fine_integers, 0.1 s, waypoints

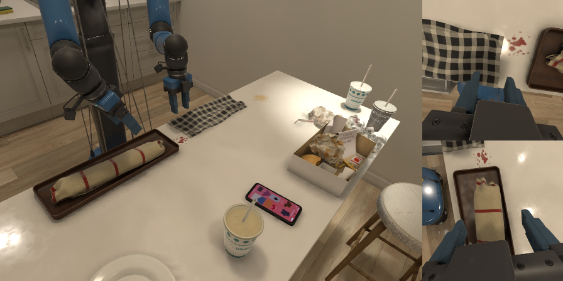R 601 -276 1074, 18 45 -87, 98 2 21, 94. L 556 -30 1014, 10 2 -99, -1 -100 -2, 43. Base. Camera 1208 -597 1560, -51 59 -63, 71 70 9
60150,-27596,107370,-19620,-20988,-6906,9394,55584,-2968,101378,-31137,149,-1634,4261,0,0,0

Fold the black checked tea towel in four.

60141,-27845,107492,-19664,-21038,-6831,9394,55530,-3530,101240,-31242,-149,-1631,4261,3,20,-3
